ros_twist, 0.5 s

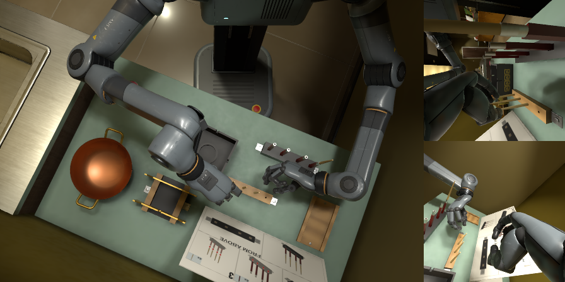R 568 -88 287, 9 11 -99, 64 75 14, 4, tips 17 32 108, 25 60 109, 6 44 75, -13 40 67. L 559 70 130, 42 -64 -65, 79 60 -7, 20, tips 16 -28 123, 25 -65 124, 6 -65 125, -13 -40 67. Base. Camera 594 -114 1159, -16 0 -99, 0 100 0

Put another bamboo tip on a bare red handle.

right_twist: {linear: {x: 0.000, y: 0.000, z: 0.000}, angular: {x: 0.00, y: 0.00, z: 0.00}}
right_gripper: {position: 0.003}
right_thumb: {thumb_x: 0.000, thumb_y: 0.000, thumb_z: 0.000}
right_index: {index_x: 0.000, index_y: 0.000, index_z: 0.000}
right_middle: {middle_x: 0.000, middle_y: 0.000, middle_z: 0.000}
right_ring: {ring_x: 0.000, ring_y: 0.000, ring_z: 0.000}
left_twist: {linear: {x: -0.005, y: -0.008, z: -0.072}, angular: {x: -0.01, y: 0.00, z: -0.13}}
left_gripper: {position: 0.021}
left_thumb: {thumb_x: 0.000, thumb_y: 0.000, thumb_z: 0.000}
left_index: {index_x: 0.000, index_y: 0.000, index_z: 0.000}
left_middle: {middle_x: 0.000, middle_y: 0.000, middle_z: 0.000}
left_ring: {ring_x: 0.000, ring_y: 0.000, ring_z: 0.000}
cmd_vel: {linear: {x: 0.000, y: 0.000}, angular: {z: 0.000}}
